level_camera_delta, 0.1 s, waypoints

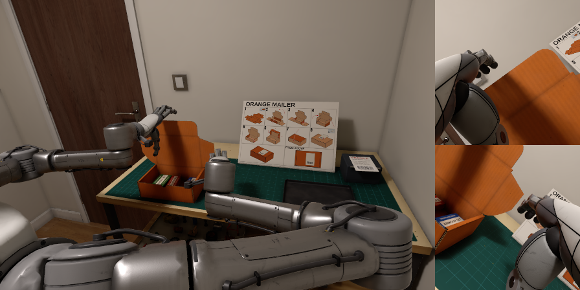R -34 460 719, 0 90 43, 0 -43 90, 104, tips 6 -39 115, 25 143 112, 7 142 112, -11 143 109. L -220 344 898, 28 74 61, -31 67 -67, 104, tips 6 39 115, 25 -142 112, 7 -143 112, -12 -143 108. Base. Camera 1419, -3 41 91, 100 7 0

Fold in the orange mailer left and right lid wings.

R500500500500500500499t500499499i500500500m500500500r500500500 L498517500500500500500t500500501i500500500m500500501r500500500 B500500500
